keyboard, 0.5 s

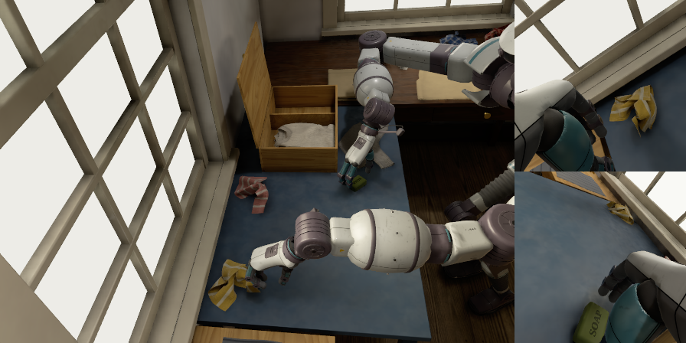R 253 1105 1140, 1 100 0, -80 1 -61, 87, tips 21 4 153, 30 111 155, 6 111 154. L -71 982 640, 0 100 0, 99 0 -13, 31, tips 21 -32 153, 30 -84 154, 6 -83 155. Base. Camera 1156, -8 67 74, 99 11 0

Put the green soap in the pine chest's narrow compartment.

R> a2 f23 j1 x3
